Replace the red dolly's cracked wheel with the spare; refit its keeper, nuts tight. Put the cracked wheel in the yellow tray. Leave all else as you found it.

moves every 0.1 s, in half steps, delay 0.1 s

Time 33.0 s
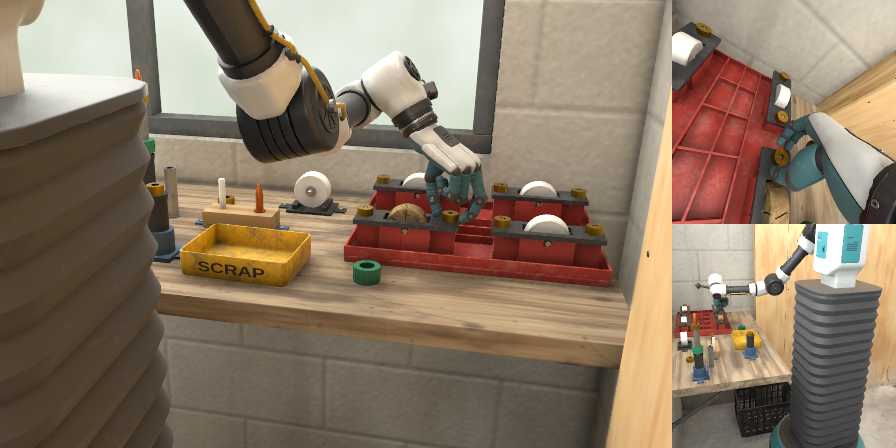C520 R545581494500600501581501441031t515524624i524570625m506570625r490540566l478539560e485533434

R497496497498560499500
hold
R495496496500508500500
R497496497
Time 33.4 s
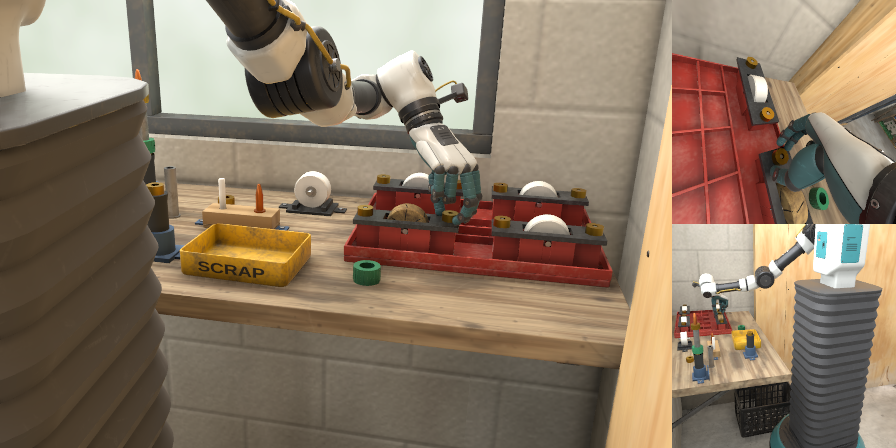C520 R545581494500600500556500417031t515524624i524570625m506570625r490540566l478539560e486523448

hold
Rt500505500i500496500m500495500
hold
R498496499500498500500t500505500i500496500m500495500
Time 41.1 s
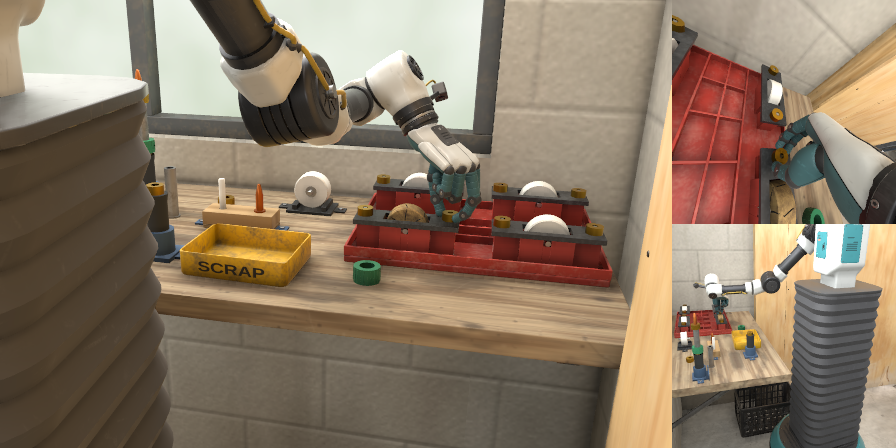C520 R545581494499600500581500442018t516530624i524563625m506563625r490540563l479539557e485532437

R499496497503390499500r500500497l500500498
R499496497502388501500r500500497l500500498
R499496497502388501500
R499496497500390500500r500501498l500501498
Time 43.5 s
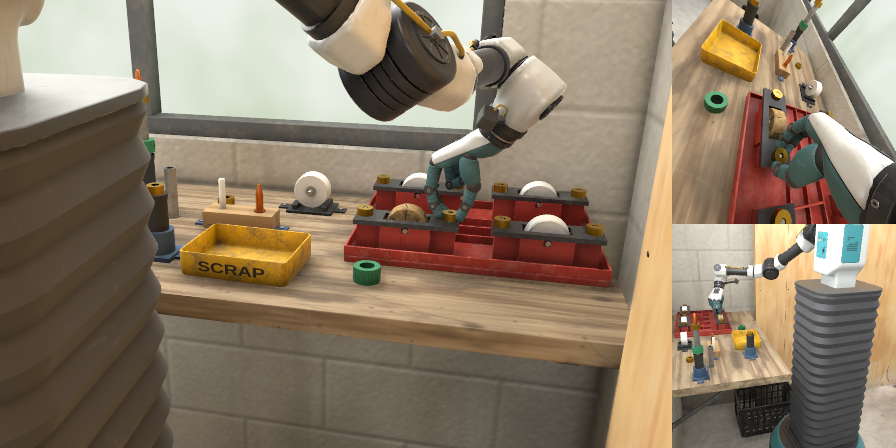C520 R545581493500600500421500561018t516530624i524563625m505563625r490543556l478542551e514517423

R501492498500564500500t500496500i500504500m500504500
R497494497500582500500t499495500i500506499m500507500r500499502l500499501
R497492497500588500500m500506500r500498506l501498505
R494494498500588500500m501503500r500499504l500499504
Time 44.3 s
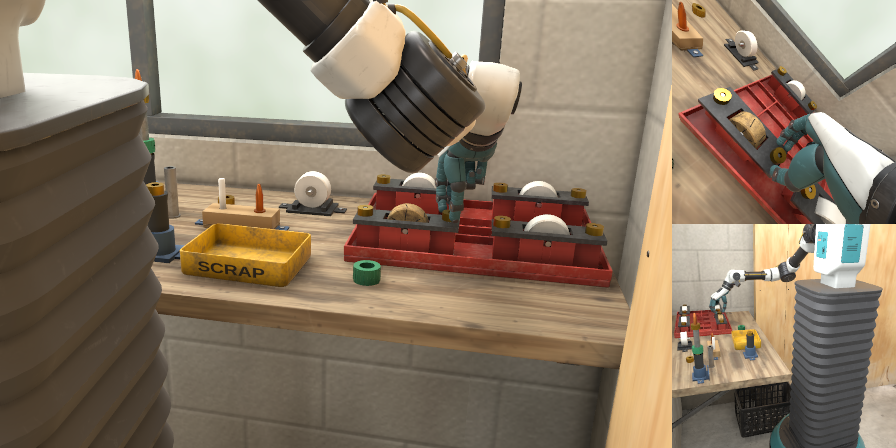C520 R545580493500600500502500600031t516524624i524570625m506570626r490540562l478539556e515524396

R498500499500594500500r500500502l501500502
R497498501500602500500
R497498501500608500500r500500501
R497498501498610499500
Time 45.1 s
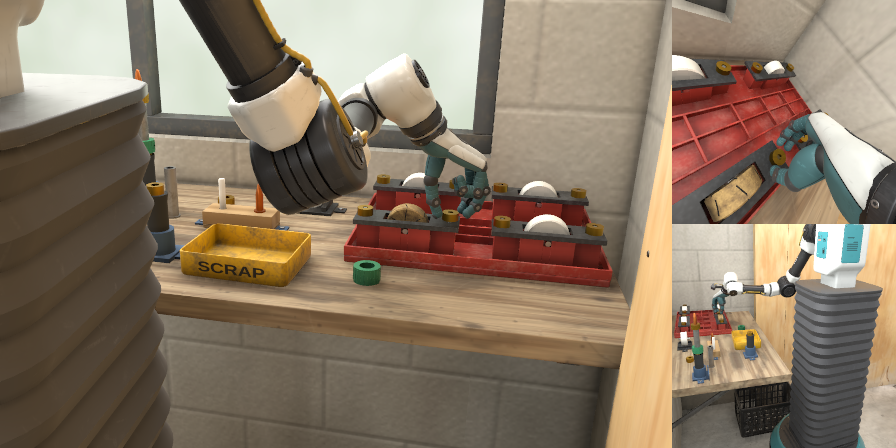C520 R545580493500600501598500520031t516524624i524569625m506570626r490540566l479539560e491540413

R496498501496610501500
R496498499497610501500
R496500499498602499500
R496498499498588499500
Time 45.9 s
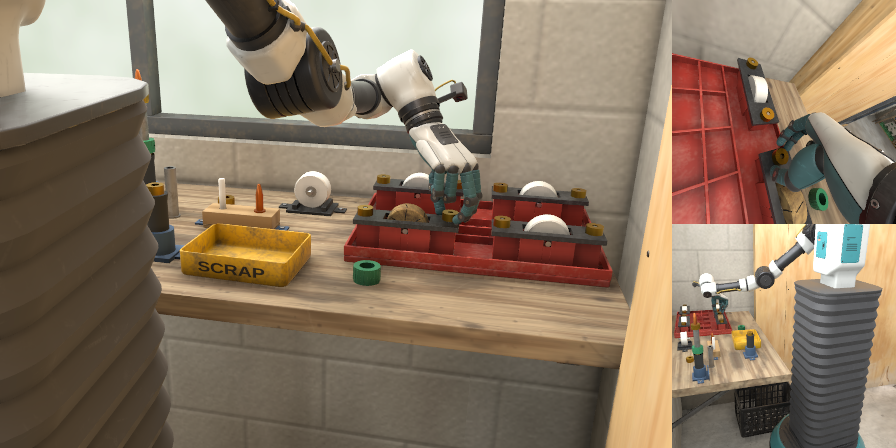C520 R545581494500600500556500417031t516524624i524569625m506570626r490540566l479539560e486523448

R499496497500500500500
R496496499
Rt499505500i500496500m500494500
hold
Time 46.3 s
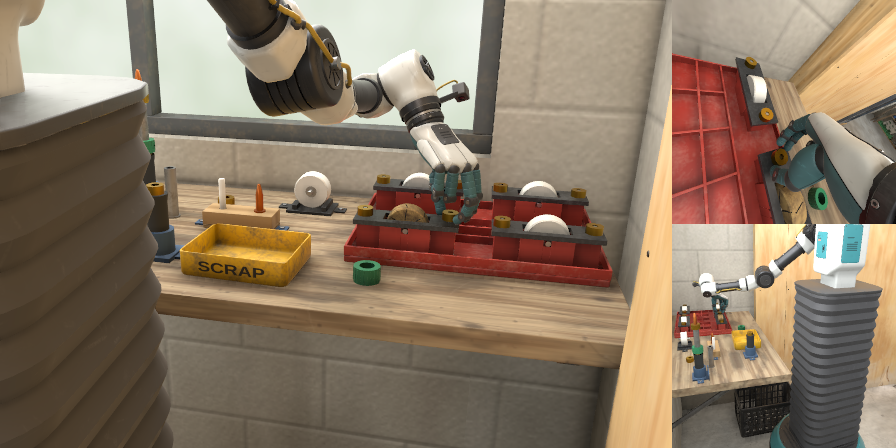C520 R545581493500600500556500417031t516524624i524569625m506570626r490540566l479539560e486523448

R498496499i500495500m500494500
R498496499500498500500t500504500i500495500m500494499
Rt500499500i500495500m500499499
Ri500495500
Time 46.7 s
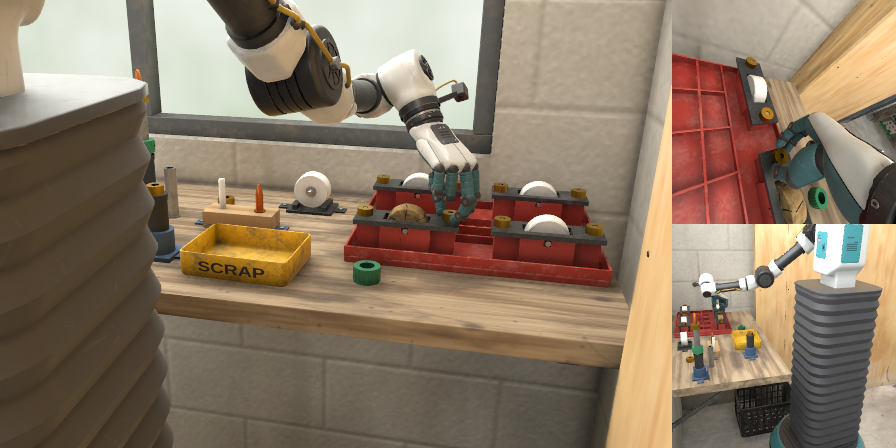C520 R545581494500600500556500417022t515528625i524564625m507564626r490540566l479539560e486523448

R498496499501496498500t501505499i499499500m500497499
R498496499501492498500t501510498i499497499m500494499r500501498l500501498
R496496499500484500500r500500497l501500497
R497496497500466500500t501510498i499496498m499494498
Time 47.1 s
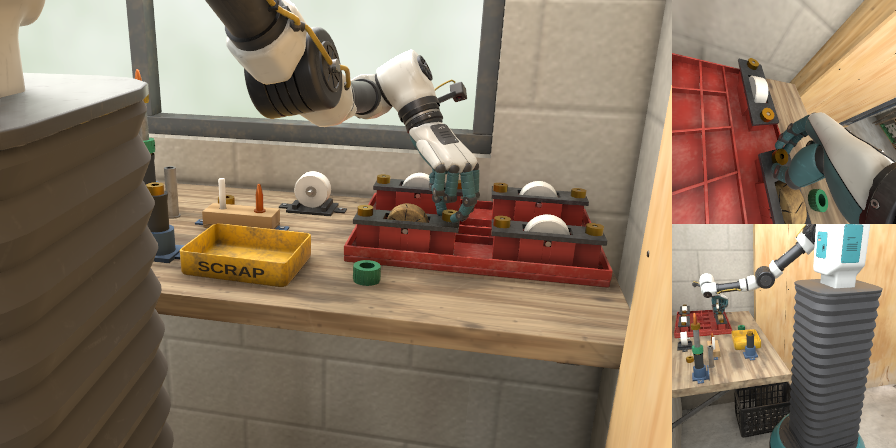C520 R545581494500600500559499419020t515528624i524563626m507564626r490540566l479539559e486524447

R499496497502444501500i499495498m499494497r500500497l501500497
R499496497502418501500r500500497
R499496497500398500500t499510498l500500498
R498496499500388500500t499510497r500500497l500500498
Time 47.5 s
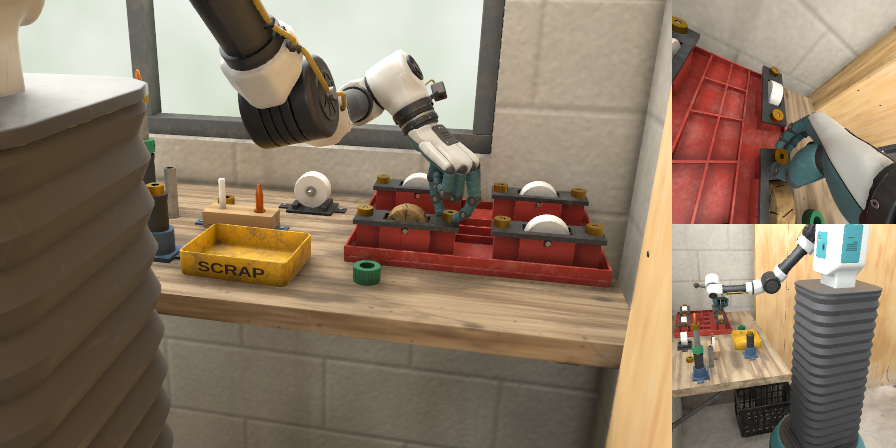C520 R545581494500600500583500444019t516529625i524562625m506562625r490540562l479539556e485532436

R498496499500386500500t498512497l500500498
R499496497500386500500t498513496i499495499m500494498r500501497l500501498
R499496497501386498500t498514496i499494499m500493498l500501498
R499496497502384501500r500501498
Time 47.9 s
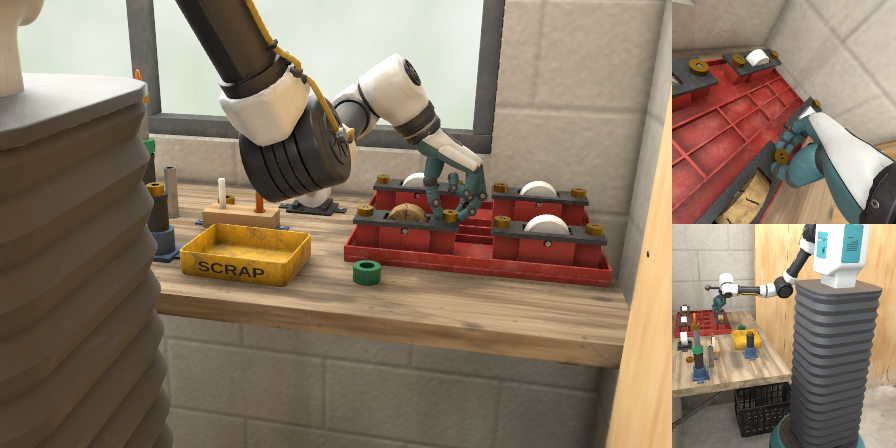C520 R545581494500600499599500516018t516529625i524562625m506562625r490540559l479540553e490540415

R499496497502384501500i499494498l500501499
R499498497502390501500m500493497r500501499l500501499
R501498498500396500500
R501496498499406502500
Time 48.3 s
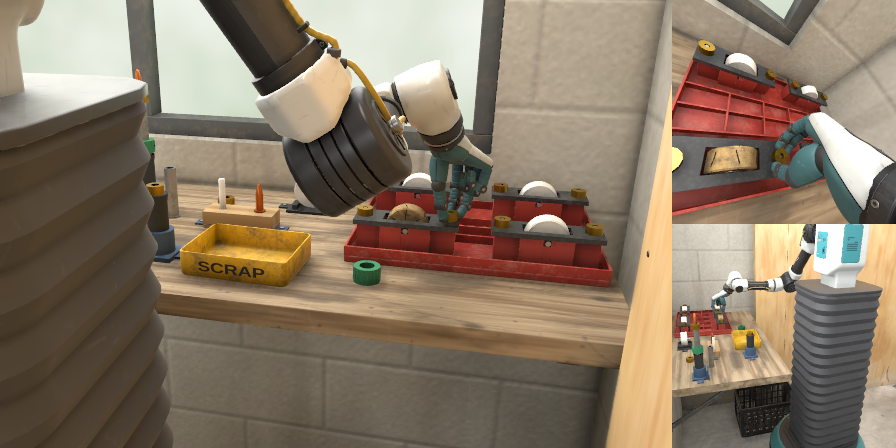C520 R545581494501600500560500580018t516529624i524562625m506562625r490541557l478541552e503534398

R501496498499412502500t498513496r499501499l500501499
R501498498501416503500
R501498498501418503500
R501498498499418502500
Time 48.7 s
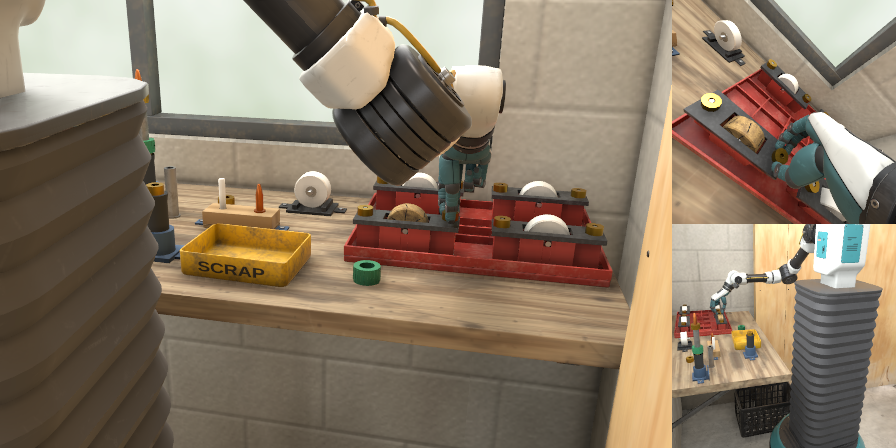C520 R545581494501600500504500600018t515529624i524562625m506562625r490542556l478542551e514525396

R502496501499418502500
R502496501499412502500
R500496500499414502500
R500494500499430502500
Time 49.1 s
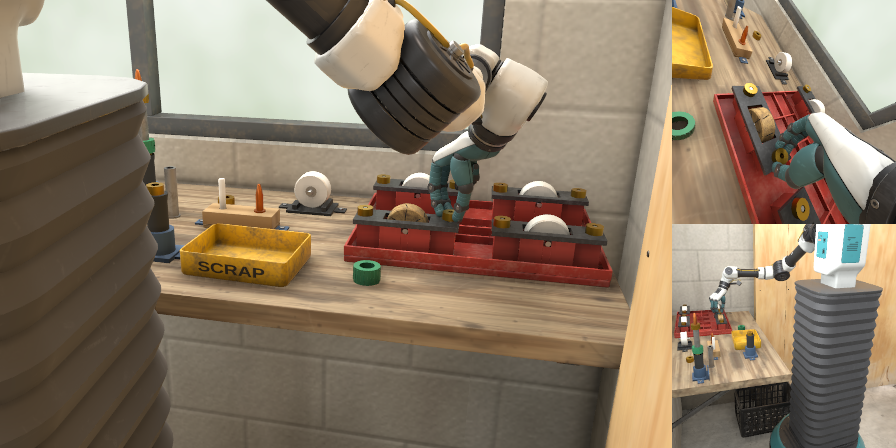C520 R545581493501600500450501587018t515530624i524562625m506563625r490542556l478542551e516521408

R498492499499452502500
R498488499499474502500t497513496r500501500
R498484499500488500500
R498482499
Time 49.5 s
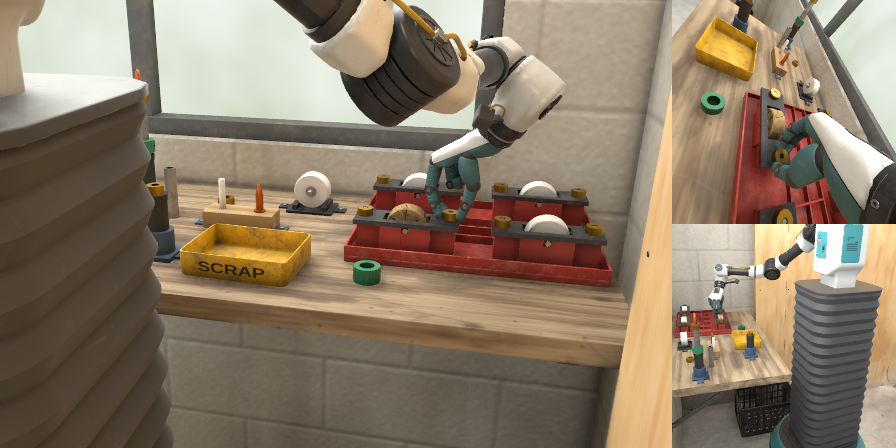C520 R545581493500600500422500563018t515530624i524562625m506563625r490542556l478542551e515518422

R498484499
Rt499512496m500491496
hold
Rt502513497i499496499
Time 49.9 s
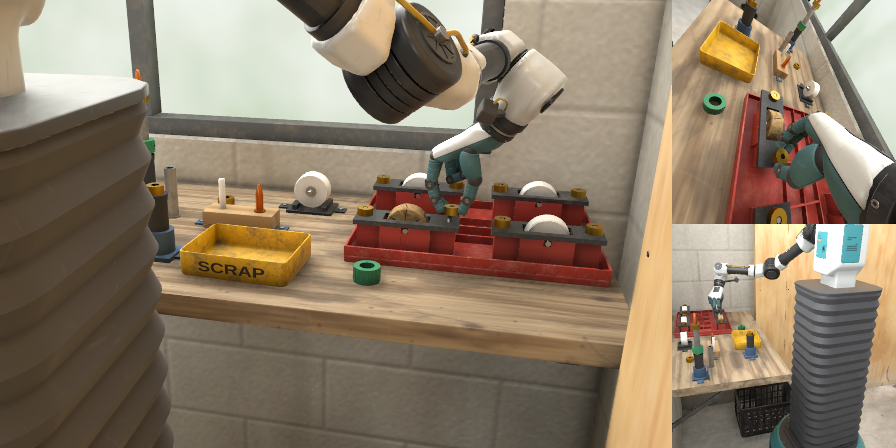C520 R545579494501600501421500561018t512529624i524562625m506563626r490543556l478542551e515517422

hold
hold
hold
R496490499
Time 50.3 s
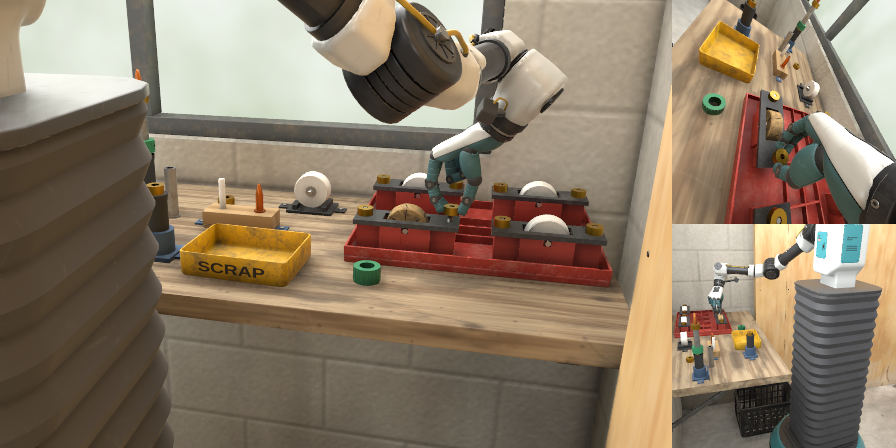C520 R545579494500600500421500562018t513529624i523562625m506563625r490543556l478542551e515517422

R496486499
R499478497
R499476502500502500500
R502476524500516500500
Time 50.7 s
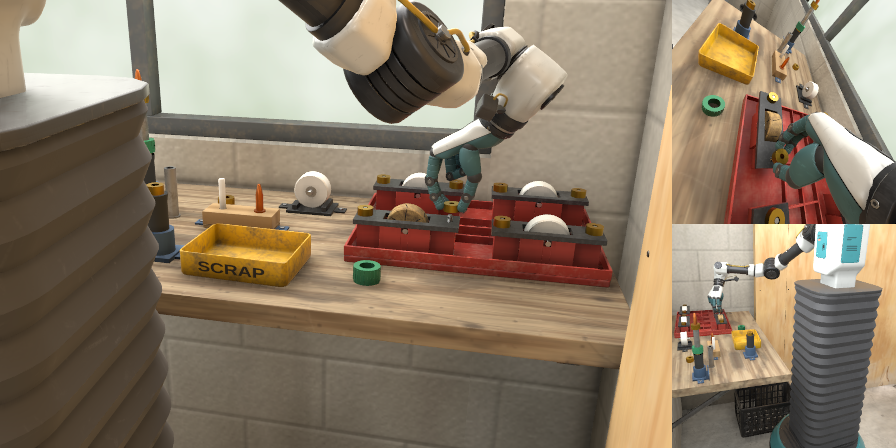C520 R545577494500600500421500562018t513529624i524562625m506563625r490543556l478542551e515517421

R505480551500534500500
R511488576500558500500
R516498588500576500500
R514518588500586500500
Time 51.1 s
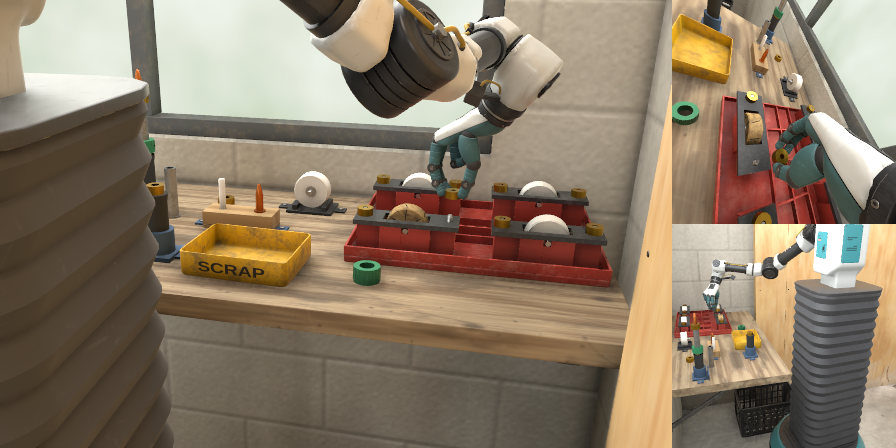C520 R547574500500600500431500573018t513529624i524562625m506563625r490543556l478542551e514516425

R511538576501588498500t502513496
R507558547501578498500
R503566522501562498500
R499558504501540498500
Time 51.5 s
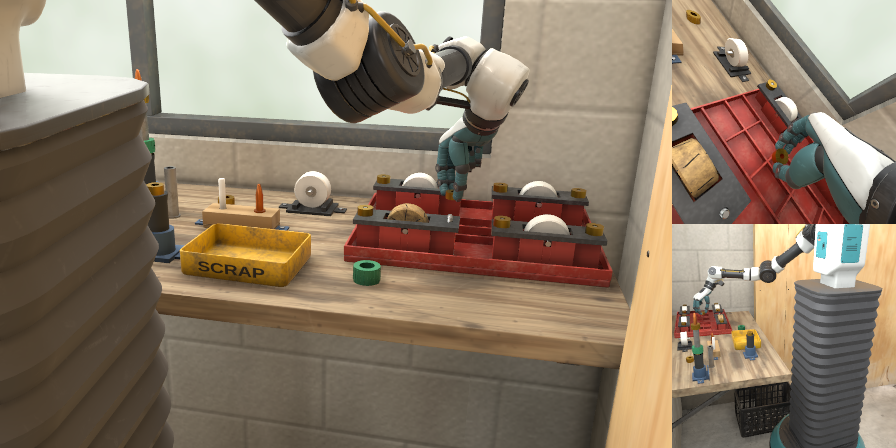C520 R550581517499600499486500599018t513529624i524562625m506563625r490543556l478542551e506520432

R499542497501520498500
R499526496
R497518497501502498500
R496510499
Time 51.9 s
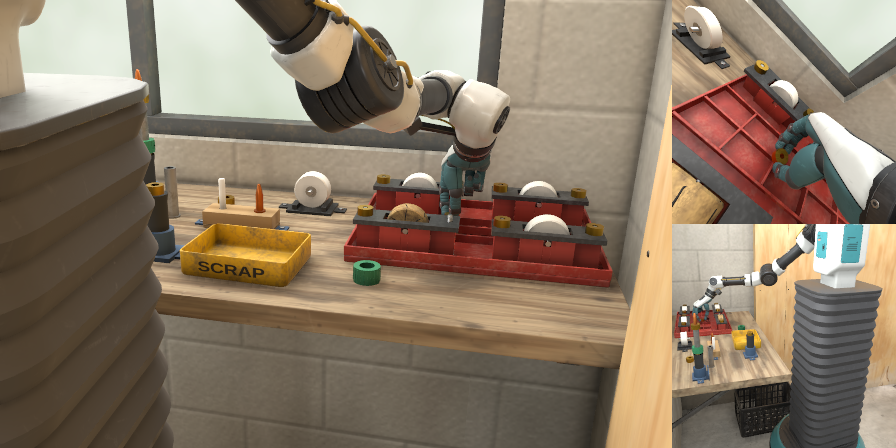C520 R550591518499600500504500600018t513529624i524562625m506563625r490543556l478542551e502523434

hold
hold
hold
Rt501507498i500498499m500496498
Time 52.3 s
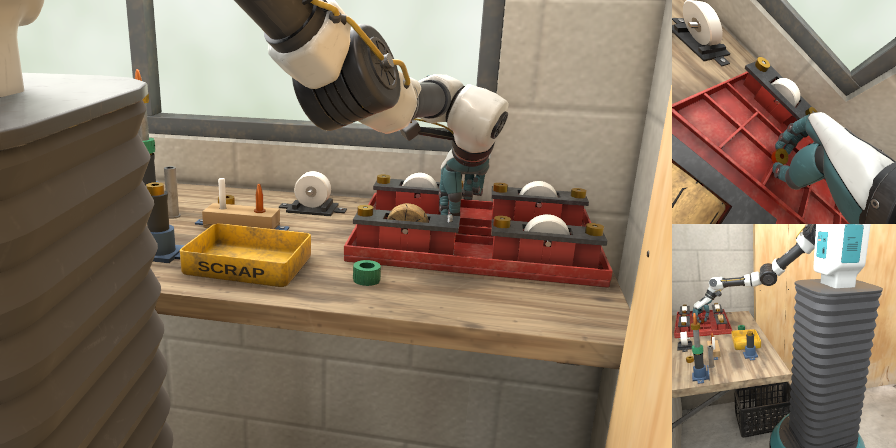C520 R550592518500600500505500600019t514529624i524562625m506563625r490543556l478542551e502523435

Rt499500500i500500501m500499500
Rt500498500i500502500m500502500
R497496497t500496500i500504500m500504500
R497486497t500494500i500507499m500507500r500499502l500499501
R498472495500502500500t501493500i500507500m500507500r500500504l501497503
R497452497500512500500t501497500i500504500m500504500r500499504l500498504
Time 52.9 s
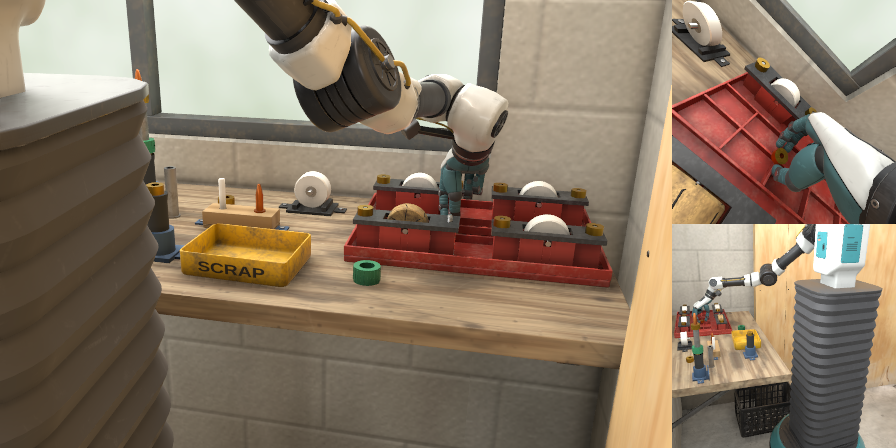C520 R550591518500600500505500600026t514525624i524566625m506567625r490543556l478542551e502523434

R495442496500526500500r500498506l501498506
R491432495500546500500t501501500r500498505
R486426493500560500500r500499504l501500504
R476428489500570500500l500500502
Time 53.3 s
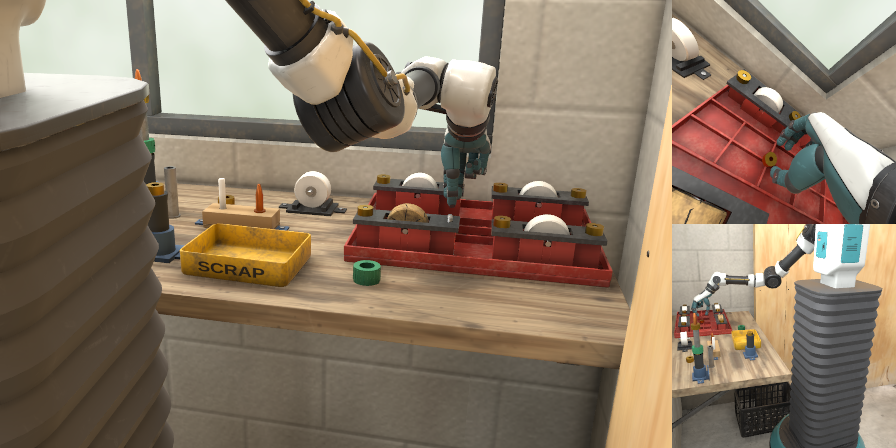C520 R550580517500600500526500597033t515522624i524570625m506571625r490540564l479539557e502527427

R459442483500578500500r500500502l500500502
R445458476500584500500
R432474472500592500500
R425486467500598500500
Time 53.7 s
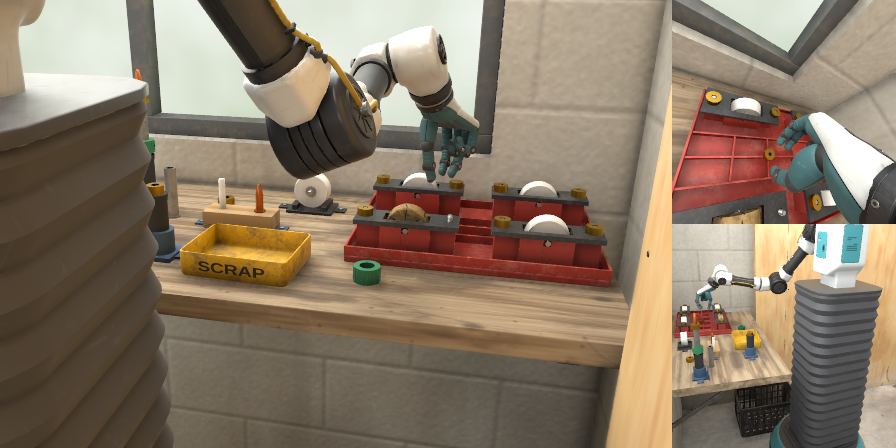C520 R543571515500600500565500576033t515523624i524570625m506571625r490540566l478539559e495534423

R417496464498602499500
R415498464498600499500
R410498462497598501500
R408498459497590501500
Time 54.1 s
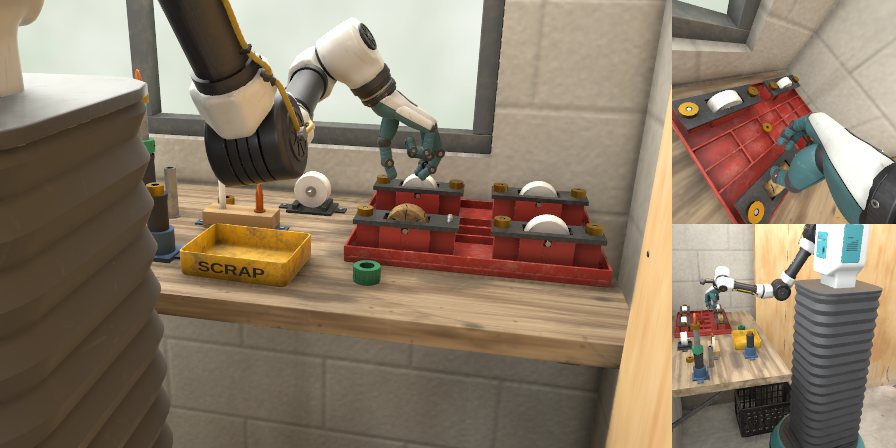C520 R529569508500600501598499520033t515523624i524570625m506571625r490540566l478539560e477539429

R421498466497570501500
R437498474497548501500
R463500485497524501500
hold
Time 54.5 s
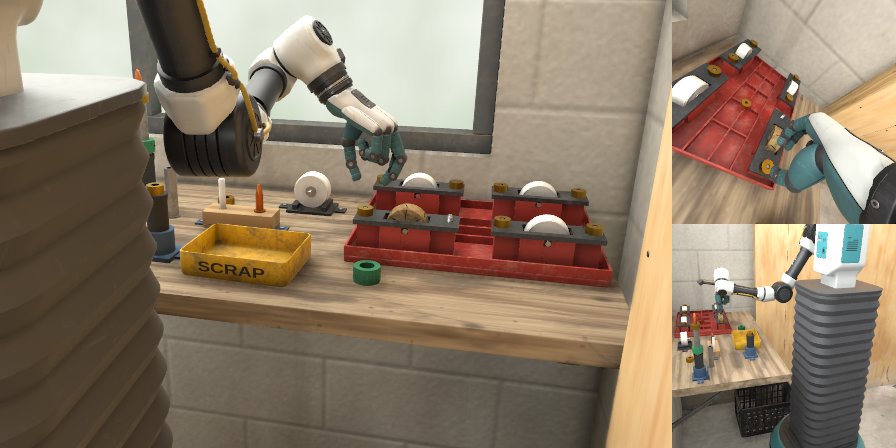C520 R514569502501600501596500471033t515523624i524570625m506571625r490540566l478539560e464539434

hold
hold
hold
R496496499
hold
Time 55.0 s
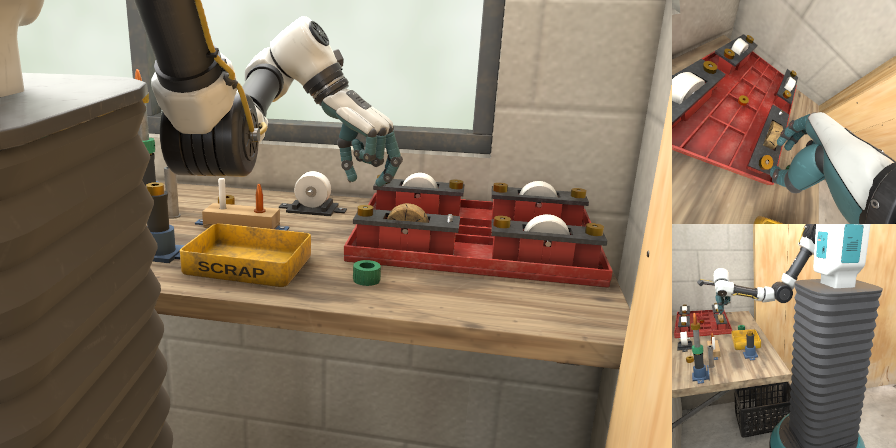C520 R512569501500600500595500468033t515523624i524570625m506571625r490540566l478539560e463539435

R496498499
R496498499
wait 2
R498510499500514500500
R498524499500526500500
R498536499500538500500
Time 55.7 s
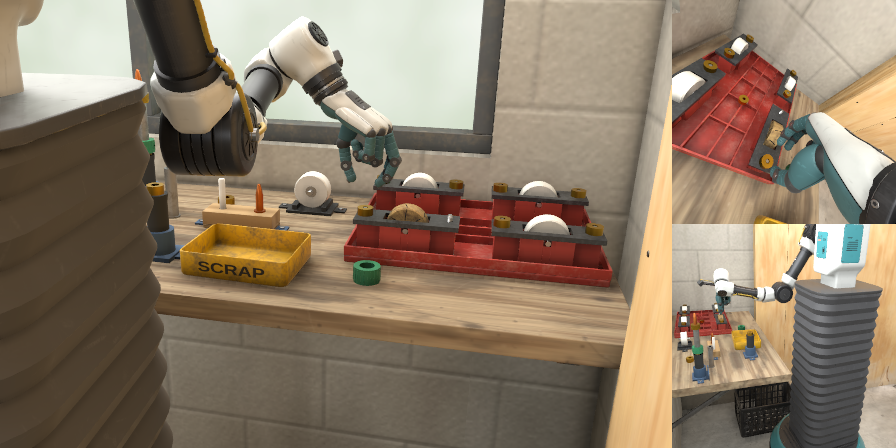C520 R512570501500600500594500466033t515523624i524570625m506571625r490540566l478539560e463539435

R499538497501540498500
R499534497501538498500
R497528497500532500500
R498520499500526500500
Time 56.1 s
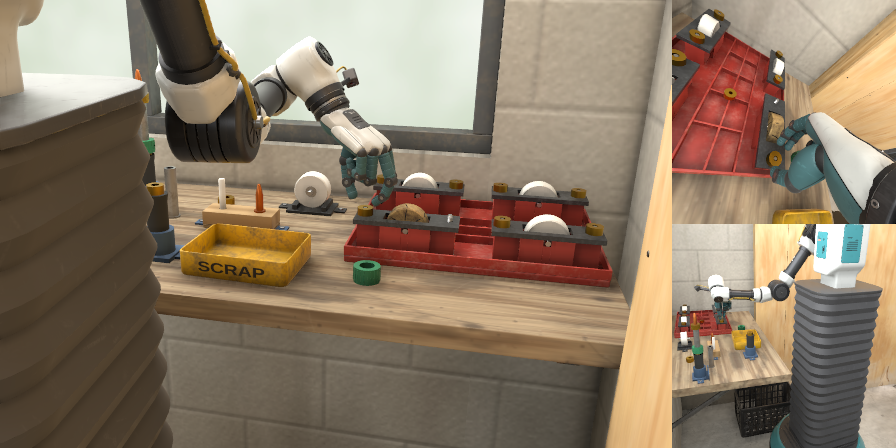C520 R512578501500600500582500443033t515523624i524570625m506571625r490540566l478539560e464536440

R499516497500520500500
hold
hold
hold
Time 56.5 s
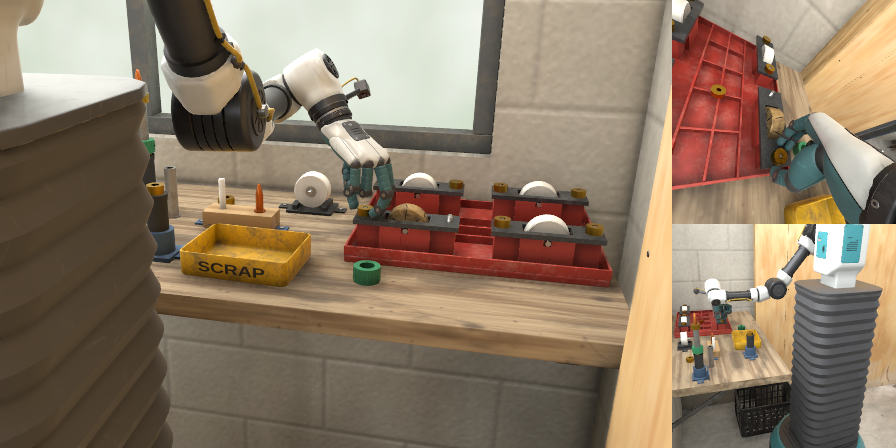C520 R512581501500600500573500432033t515523624i524570625m506571625r490540566l478539560e465534443

hold
hold
R498498499
R500498500
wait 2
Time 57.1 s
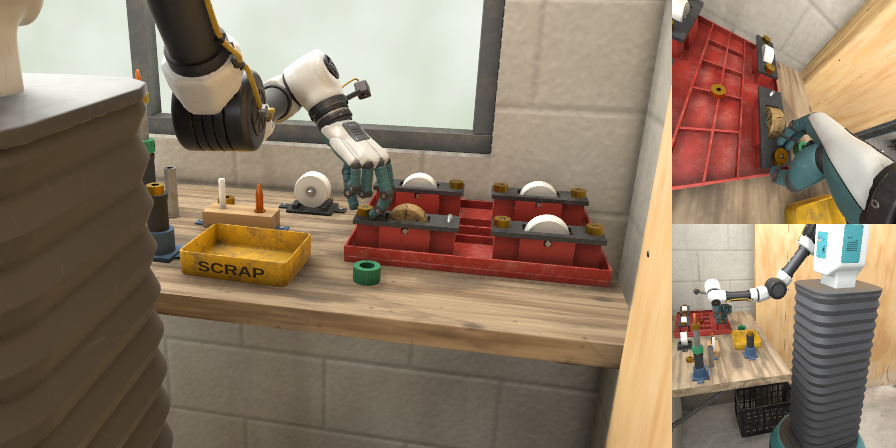C520 R512582501500600500573500432033t515523624i524570625m506571625r490540566l478539560e465534443

hold
Rt500504500i500495500m500495500
R496496499502500501500
Rm500495500
R497496497500498500500t500503500i500495500m500495500
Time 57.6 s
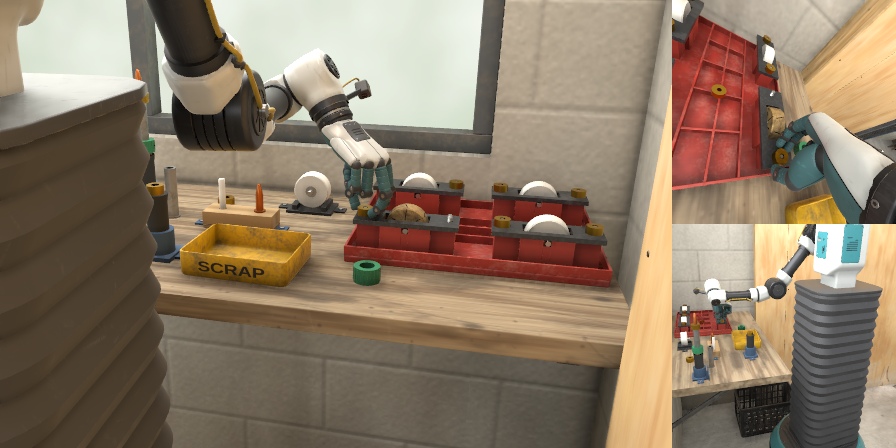C520 R512582501500600500573500432027t515525624i524567625m506567625r490540566l478539560e465534443

R499496497i500495500m500495500
R498496499500498500500t500503500i500495500m500495500
R498496499500494500500t500502500i500499500m500499500
R496496499500484500500t501510497i499496498m500495497r500500498l501500498
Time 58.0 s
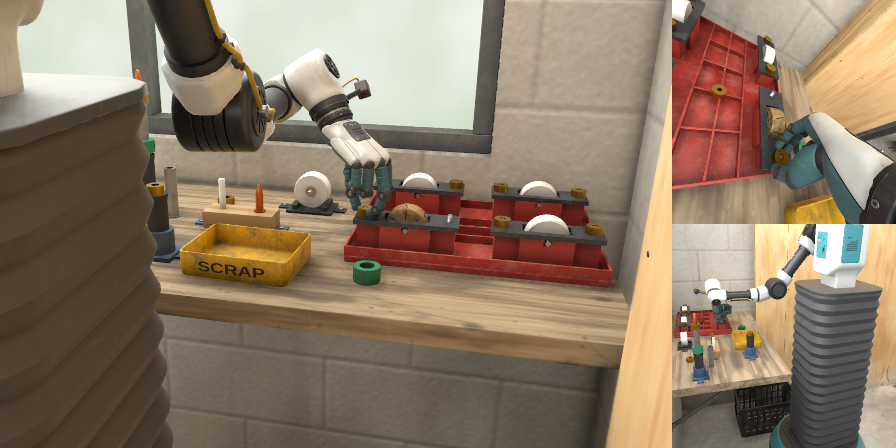C520 R512582501500600500574500433021t515527624i524562626m506564626r490540566l478539560e465534443

R496498499500466500500t502518495i498492497m500491496r500500497
R496498499500448500500t502520493i498491496m500490495l501501497
R498496499503420499500i498490497m500490496r500500497
R499496497503396499500t500519494r500500497l501500497
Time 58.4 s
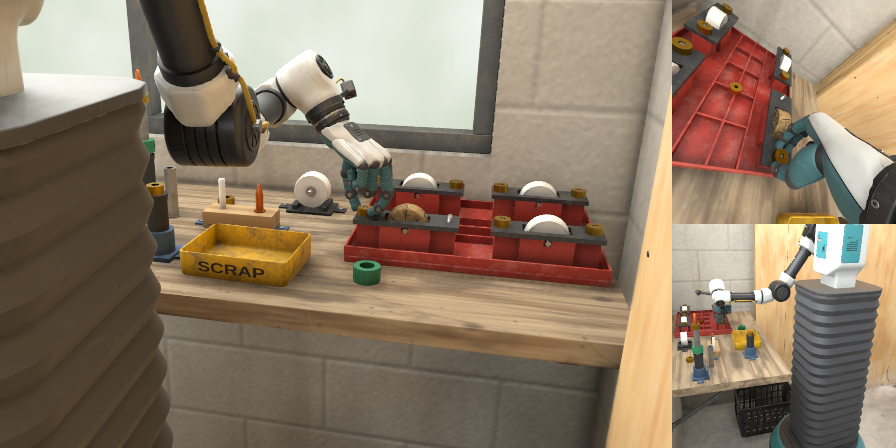C520 R512582501500600500589500454018t517530624i523562625m506563625r490540563l479539557e463537438

R499496497503382499500m499489496l500500498
R499496497500380500500r500500497l500500498
R499496497500380500500t499519494l500500498
R499496497501382498500
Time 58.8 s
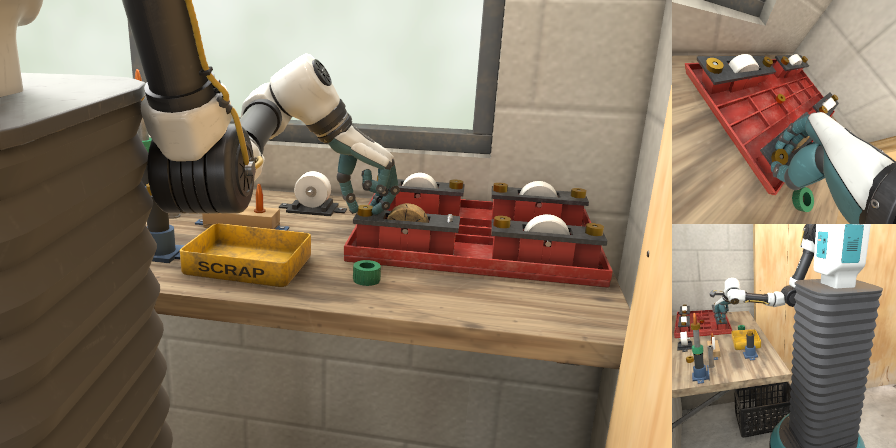C520 R512582501499600500596501529018t517529624i523562625m505562625r490540560l479540554e464546420

R499496497501382498500i499490497m500491496r500501497l500501498
R498496499500380500500
R500496500500382500500
R500496500502384501500
